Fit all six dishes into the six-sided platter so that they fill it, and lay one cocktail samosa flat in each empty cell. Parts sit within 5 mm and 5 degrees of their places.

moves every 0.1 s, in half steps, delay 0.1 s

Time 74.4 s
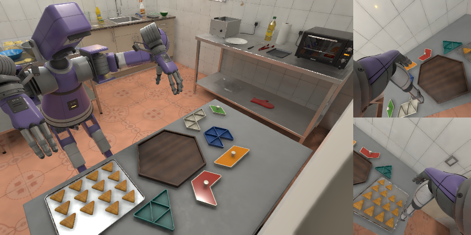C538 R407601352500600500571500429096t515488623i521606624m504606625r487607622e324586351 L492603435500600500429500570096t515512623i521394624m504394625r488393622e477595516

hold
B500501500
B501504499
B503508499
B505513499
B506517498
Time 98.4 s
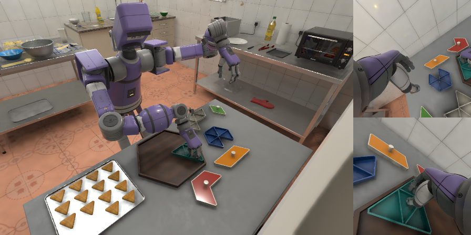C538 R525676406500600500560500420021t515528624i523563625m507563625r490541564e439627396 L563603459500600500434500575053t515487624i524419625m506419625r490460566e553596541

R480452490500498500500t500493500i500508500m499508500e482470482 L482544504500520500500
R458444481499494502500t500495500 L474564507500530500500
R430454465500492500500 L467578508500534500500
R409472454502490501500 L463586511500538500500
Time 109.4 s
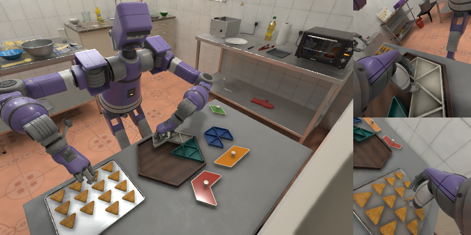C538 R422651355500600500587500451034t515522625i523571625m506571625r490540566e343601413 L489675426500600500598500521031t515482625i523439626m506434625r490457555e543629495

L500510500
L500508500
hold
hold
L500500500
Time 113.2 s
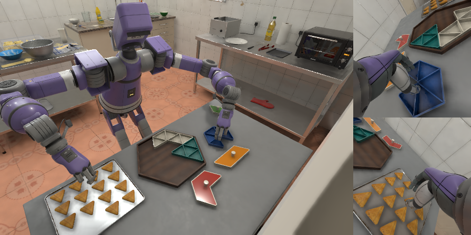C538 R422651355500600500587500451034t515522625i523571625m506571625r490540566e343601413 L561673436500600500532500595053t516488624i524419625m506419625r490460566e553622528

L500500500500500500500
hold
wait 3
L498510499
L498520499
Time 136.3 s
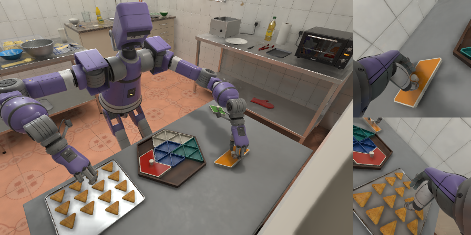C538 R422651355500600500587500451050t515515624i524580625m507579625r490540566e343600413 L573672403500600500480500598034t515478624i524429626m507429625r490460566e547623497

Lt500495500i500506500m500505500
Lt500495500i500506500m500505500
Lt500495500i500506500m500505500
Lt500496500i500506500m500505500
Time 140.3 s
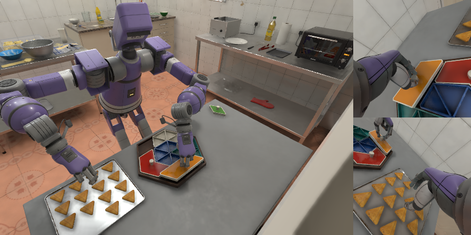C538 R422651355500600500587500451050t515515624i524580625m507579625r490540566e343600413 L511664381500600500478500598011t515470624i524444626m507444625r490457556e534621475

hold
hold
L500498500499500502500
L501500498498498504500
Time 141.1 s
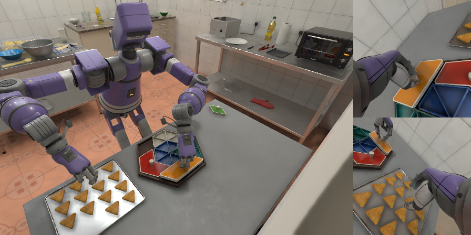C538 R422651355500600500587500451050t515515624i524580625m507579625r490540566e343600413 L511665381497600499477500597011t515470624i524444626m507444625r490457556e534623476

L500508500
L500508500
L499508502
L499508502
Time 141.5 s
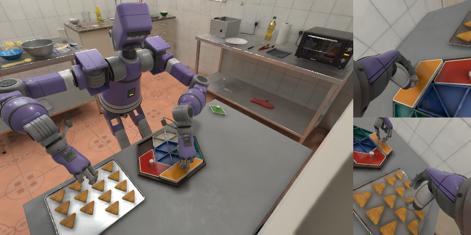C538 R422651355500600500587500451050t515515624i524580625m507579625r490540566e343600413 L511667381497600499477500597011t515470624i524444626m507444625r490457556e534624476

L500508500
L500508500
L500508500
L500508500
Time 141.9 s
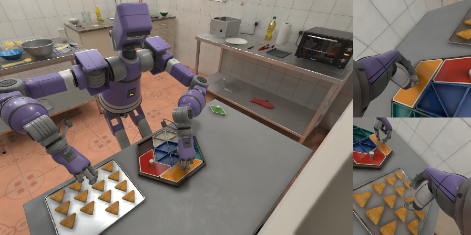C538 R422651355500600500587500451050t515515624i524580625m507579625r490540566e343600413 L511669381497600499477500597011t515470624i524444626m507444625r490457556e533625476

L500506500
hold
L500502500
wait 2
L500500500
Lt501491498i499506498m500502499
Lt500497499i500502499m500501499
Lt500501500i500499500m500499500
Lt500501500i500499500m500499500
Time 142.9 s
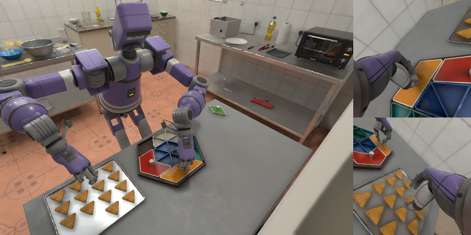C538 R422651355500600500587500451050t515515624i524580625m507579625r490540566e343600413 L511670381497600499477500597014t515472625i524443626m507443625r490457556e533625476

Lt500502500i499498500m500498500
Lt500502500i499498500m500497500
Lt500505500i500493500m500492500r500501502
Lt500508500i500487500m500487500r500501505
L500498500t500505500r500503506
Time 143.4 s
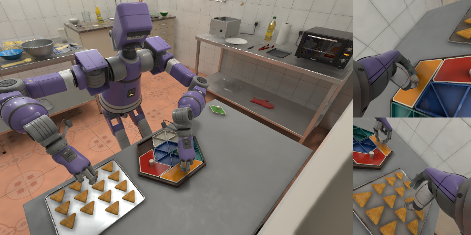C538 R422651355500600500587500451050t515515624i524580625m507579625r490540566e343600413 L511670381497600499477500597024t515476625i524438626m507437625r490458557e533625476

Lt500501500r500502506
Lt500498500r500501505
hold
L500498500r500500502
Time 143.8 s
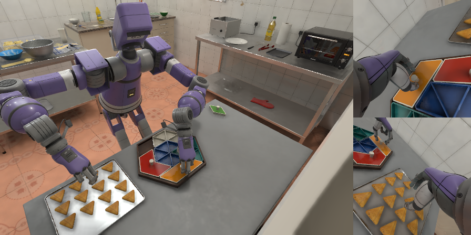C538 R422651355500600500587500451050t515515624i524580625m507579625r490540566e343600413 L511670381497600499477500597035t515478625i523428626m507429625r490460564e533625476

L501488503
L504476509
L520474537498502499500
L534480566500504500500e549490563
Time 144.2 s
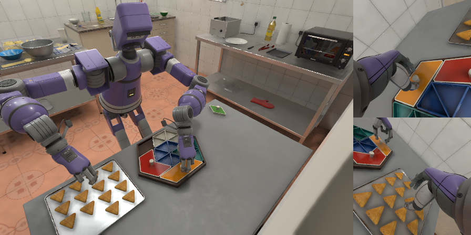C538 R422651355500600500587500451050t515515624i524580625m507579625r490540566e343600413 L512666383497600499477501597034t515478625i523428626m507429625r490460566e536624479

L545490588501506498500e557492583
L550496597501508498500e552494591
L551500599504508497500
L551498599504508497500
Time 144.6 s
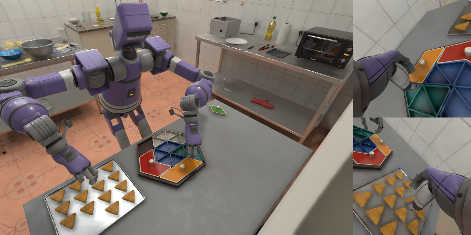C538 R422651355501600500587499451050t515515624i524580625m507579625r490540566e343600413 L522664402499600498482501598034t515478625i523428626m507429625r490460566e548623499

L549502599503508499500
L551502599502508501500
L554500601502508501500
L552500600502508501500e509476610
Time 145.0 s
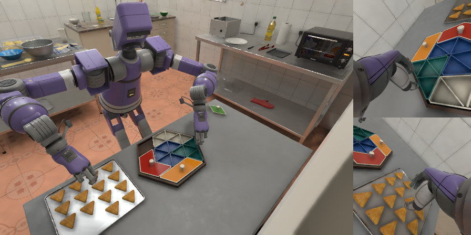C538 R422651355501600500587500451050t515515624i524580625m507579625r490540566e343600413 L533664423500600499487501599034t515478625i523428626m507429625r490460566e553621523

L549500599502508501500e501472608
L549500599500506500500e491472607
L551500599500506500500
L551502598502508501500
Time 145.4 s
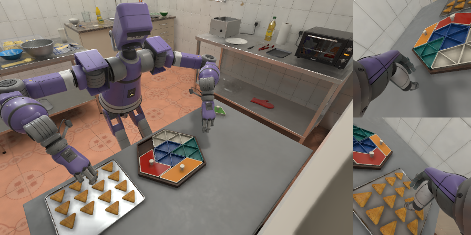C538 R422651355501600500587499451050t515515624i524580625m507579625r490540566e343600413 L544664445500600499492501600034t515478625i523428626m507429625r490460566e551615547

L551502598502508501500
L551500598502506501500
L551500602501506498500
L551500599500508500500
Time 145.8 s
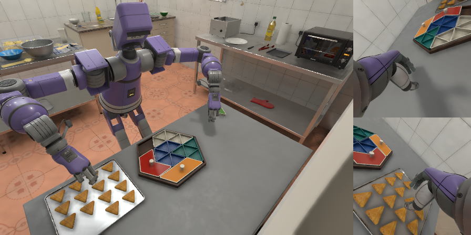C538 R422651355500600500587500451050t515515624i524580625m507579625r490540566e343600413 L555664467500600500498500600034t515478625i523428626m507429625r490460566e544608566

L551502598502508501500
L549502594502508501500
L545506588500508500500
L542508582500506500500
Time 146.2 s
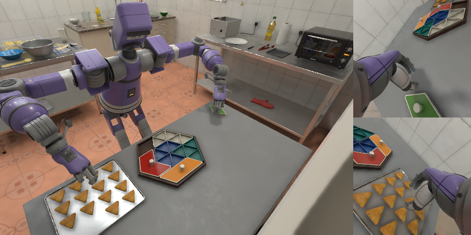C538 R422651355500600500587500451050t515515624i524580625m507579625r490540566e343600413 L565665488499600500503500600034t515478625i523428626m507429625r490460566e536601577

L529510557501504498500
L517512533503504499500
L506508514
hold
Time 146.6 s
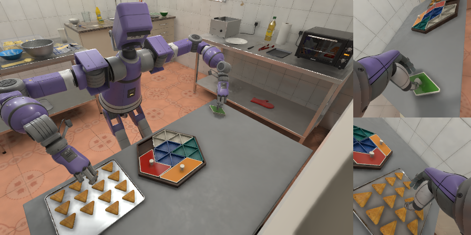C538 R422651355500600500587500451050t515515624i524580625m507579625r490540566e343600413 L571667499500600500506500600034t515478625i523428626m507429625r490460566e533599579

L500500500500500500500
hold
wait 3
L500510500
L500520500
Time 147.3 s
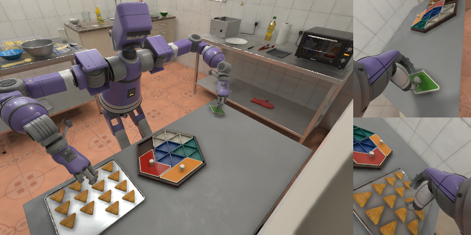C538 R422651355500600500587500451050t515515624i524580625m507579625r490540566e343600413 L571667499500600500507500600034t515478625i523428626m507429625r490460566e534599579

L500524500
L500522500
L500514500
hold
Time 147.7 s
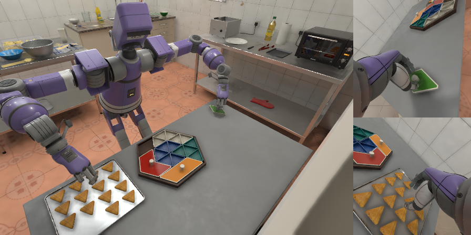C538 R422651355500600500587500451050t515515624i524580625m507579625r490540566e343600413 L571672499500600500507500600034t515478625i523428626m507429625r490460566e534600578

hold
Lt500497500i500504500m500502501
Lt500494500i500506500m500504501
Li500506500m500505500
Lt500495500i500506500m500506500
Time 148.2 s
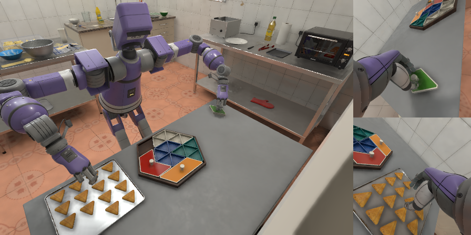C538 R422651355500600500587500451050t515515624i524580625m507579625r490540566e343600413 L571672499500600500507500600026t515474625i523433626m507432626r490460566e534600578

Lt500495500i500506500m500506500
Lt500495500i500506500m500506500
Lt500495500i500507500m500506500
Lt500500499i500502500m500506500
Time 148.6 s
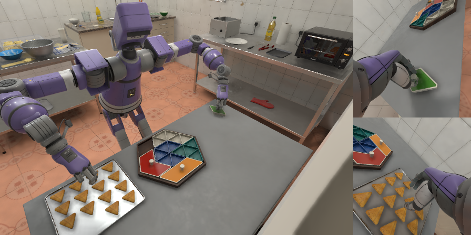C538 R422651355500600500587500451050t515515624i524580625m507579625r490540566e343600413 L571672499500600500507500600015t515469625i524439626m507439626r490460566e534600579

Lt500497499i500503499m500502499
Lt501492498i499504498m499502498
Lt501488497i499505498m499502498r500500497
hold
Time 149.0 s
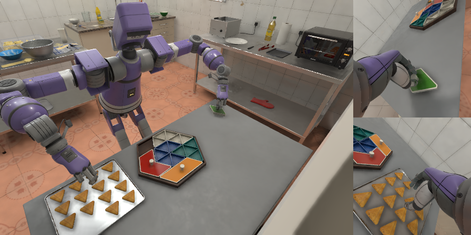C538 R422651355500600500587500451050t515515624i524580625m507579625r490540566e343600413 L571672499500600500507500600012t515468624i524441626m506441625r490460565e534600579

Li499506498m500503498r500500497
Lm500504498r500500497
hold
Lm500504499r500500497
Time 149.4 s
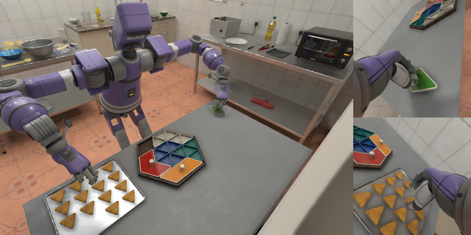C538 R422651355500600500587500451050t515515624i524580625m507579625r490540566e343600413 L571672499500600500507500600012t514468624i524441626m506441625r490460561e534600578

Lt502490497r500499497
L500498500t502489497
L498488499i499507498r500499498
L492476494r500499498
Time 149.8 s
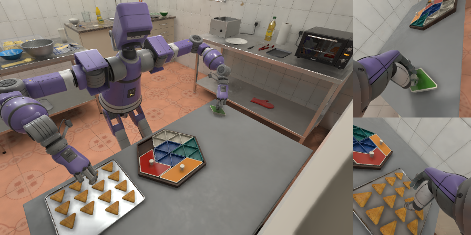C538 R422651355500600500587500451050t515515624i524580625m507579625r490540566e343600413 L571671499500600500507500600012t515468624i524441626m506441625r490459558e534600579

L474464480500506500500e497506505
L455458464500514500500t501488497m500505498r500499499e500508500
L438464449500518500500r500498499
L424478442500520500500
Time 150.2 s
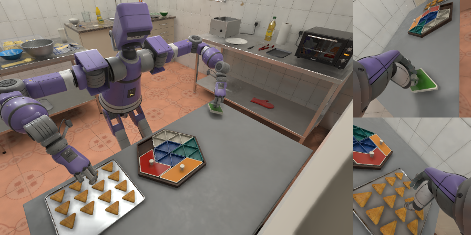C538 R422651355500600500587500451050t515515624i524580625m507579625r490540566e343600413 L562663492500600500515500599011t514468624i524441626m507441625r490457556e534601578

L418488436500522500500i498508498
L418494436499524502500t502488496
L417498433499524502500
L415498433500524500500
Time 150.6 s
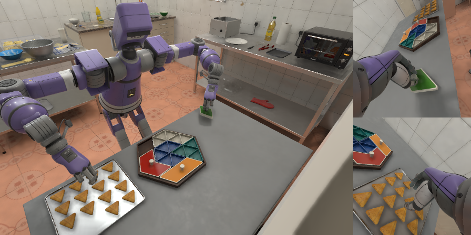C538 R422651355500600500587500451050t515515624i524580625m507579625r490540566e343600413 L544662478500600500531500595011t515468624i524441626m507441625r490456555e540605571

L415498433500524500500
L415498433499524502500
L416498435499524502500
L418498436498524499500e531528412
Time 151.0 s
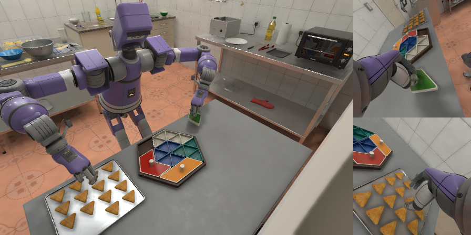C538 R422651355500600500587500451050t515515624i524580625m507579625r490540566e343600413 L526662463500600501548500588011t515468624i524441626m507441625r490456555e548612556

L417498433498524499500e528526404
L417498433500522500500e523526397
L416500435499522502500e514526393
L416500435499524502500e505526388
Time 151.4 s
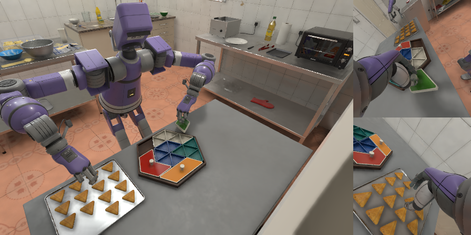C538 R422651355500600500587500451050t515515624i524580625m507579625r490540566e343600413 L508661449500600500563500578011t515468624i524441626m507441625r490456555e553618534

L417498433500524500500e498520385
L418498436500522500500e490514387
L416498435498524499500e481512387
L416498435497524501500e472512392
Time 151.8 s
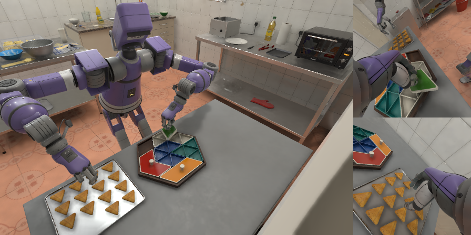C538 R422651355500600500587500451050t515515624i524580625m507579625r490540566e343600413 L490661435500600501575499566011t515468624i524441626m507441625r490456555e551621509

L416500435499522502500e463510392
L422502438500522500500e458506401
L426502442500520500500e454504409
L436504450497518501500e454504427
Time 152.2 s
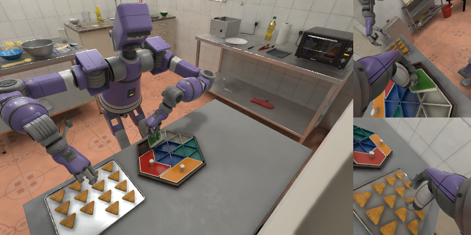C538 R422651355500600500587500451050t515515624i524580625m507579625r490540566e343600413 L473662421500600501585499552011t515468624i524441626m507441625r490456555e542623487

L454510463497514501500
L474512480
L488508492500502500500
hold
